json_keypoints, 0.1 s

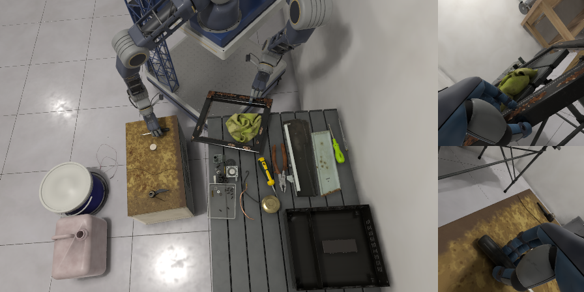R 119 -514 288, 11 5 -99, 85 -53 7, 16, tips 12 24 104, 18 53 105, 4 53 105, -10 51 102. L 420 -198 503, 6 -51 -86, -43 76 -48, 15, tips 13 -20 104, 12 -58 105, 6 -38 53, -9 -36 47. Camera 793 -726 1507, -30 26 -92, 74 67 -5
{"right": {"points": [105.4, -519.8, 407.3, 103.6, -503.9, 287.0, 134.4, -523.1, 289.5], "thumb": [11.9, 24.2, 103.8], "index": [17.7, 53.4, 105.0], "middle": [3.6, 52.7, 105.3], "ring": [-10.5, 51.1, 102.1]}, "left": {"points": [412.0, -136.7, 606.4, 412.1, -184.4, 494.9, 427.2, -211.0, 511.8], "thumb": [12.9, -20.1, 104.4], "index": [12.2, -57.6, 105.4], "middle": [5.6, -37.7, 52.8], "ring": [-8.7, -36.0, 47.0]}}

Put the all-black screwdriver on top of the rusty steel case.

{"right": {"points": [105.4, -519.8, 407.3, 101.8, -502.8, 286.8, 136.2, -524.2, 289.6], "thumb": [11.8, 20.9, 103.9], "index": [17.7, 56.6, 105.1], "middle": [3.6, 55.8, 105.5], "ring": [-10.5, 54.1, 102.2]}, "left": {"points": [411.9, -136.3, 606.7, 415.4, -190.0, 499.0, 424.2, -205.4, 508.9], "thumb": [16.8, -52.1, 90.9], "index": [18.1, -28.3, 92.0], "middle": [5.6, -37.7, 52.9], "ring": [-8.7, -35.7, 47.7]}}
